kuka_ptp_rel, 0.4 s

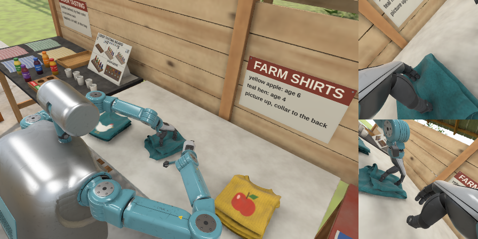R joints 102 71 -93 126 44 -33 49, 564 -198 100, 36 23 -90, 77 47 43, 44, tips 15 17 124, 21 77 126, 4 76 125. L joints 100 13 -92 84 51 -70 69, 630 -6 22, 0 0 -100, -99 16 0, 70, tips 14 -4 125, 21 -89 126, 4 -91 126. Torso joints 167. Base. Camera -87 -680 906, 61 52 -60, 67 -74 4

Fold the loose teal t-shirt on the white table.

R: GRIP(44.7)
L: PTP_REL {A1 -0.38, A2 -1.86, A3 0.31, A4 -0.96, A5 -1.82, A6 -4.60, A7 6.91}
L: GRIP(68.2)
L: SET_thumb({thumb_x 0.1, thumb_y 4.1, thumb_z -0.4})
L: SET_index({index_x -0.2, index_y -1.0, index_z -0.8})
L: SET_middle({middle_x 0.4, middle_y 2.3, middle_z -0.7})
